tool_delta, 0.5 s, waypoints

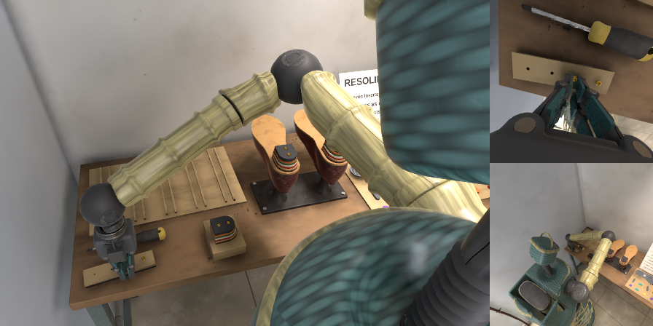R -262 784 475, 1 100 1, 96 -1 28, 8. Base. Camera 822, 2 67 74, 100 -3 0

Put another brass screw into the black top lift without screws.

R500500481500500500497 B500500500
